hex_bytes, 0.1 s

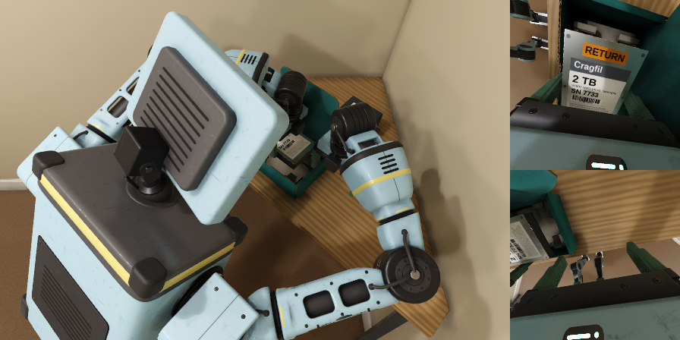R 192 769 491, -2 100 0, 72 1 -70, 110. L 83 835 652, 0 100 0, 69 0 72, 101. Base. Camera 945, -1 83 55, 100 1 0

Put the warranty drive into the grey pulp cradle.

800800800800800800000803832874800800800464800800800
